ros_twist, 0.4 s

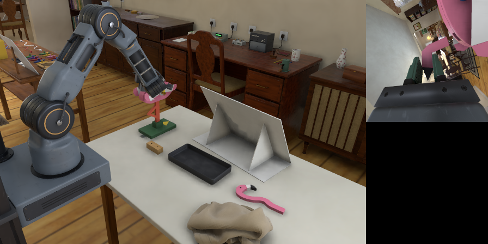R 562 197 1098, 41 90 -10, -24 0 -97, 25. Base. Camera -228 -827 1556, 63 62 -47, 70 -71 1

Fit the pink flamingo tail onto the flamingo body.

twist: {linear: {x: -0.001, y: 0.000, z: -0.015}, angular: {x: 0.00, y: 0.00, z: 0.00}}
gripper: {position: 0.000}
cmd_vel: {linear: {x: 0.000, y: 0.000}, angular: {z: 0.000}}
